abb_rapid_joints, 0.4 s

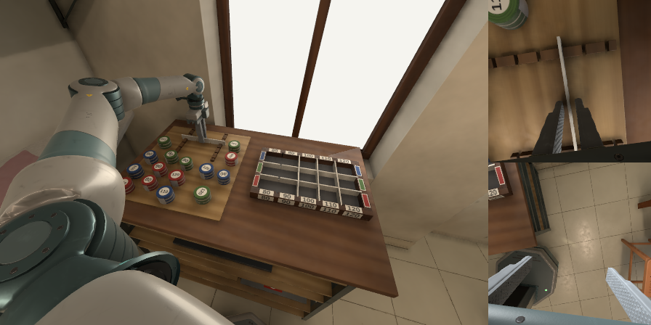R joints -25 130 34 119 -57 75 -134, 473 -338 284, 0 0 -100, 0 -100 0, 128. L joints 90 65 -103 67 -84 78 -67, 617 635 30, 0 0 -100, 93 36 0, 20. Torso joints 648. Base. Head 35 43. Camera 122 48 577, 59 41 -69, 57 -82 0
T_ROB_R: MoveAbsJ [-25.5,130.0,34.3,119.4,-57.3,75.1,-134.3], vmax, fine, tool0;
T_ROB_R: g_MoveTo 128.0;
T_ROB_L: MoveAbsJ [90.5,64.6,-103.4,66.9,-84.5,77.8,-67.2], vmax, fine, tool0;
T_ROB_L: g_MoveTo 20.2;
Set_torso [647.7];
Set_base [0.0,0.0,0.0];
Set_head [34.8,43.5];

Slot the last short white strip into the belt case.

T_ROB_L: MoveAbsJ [90.4,64.7,-103.4,67.1,-84.5,77.8,-67.1], vmax, fine, tool0;
T_ROB_L: g_MoveTo 0.2;
Set_base [0.1,0.0,0.0];
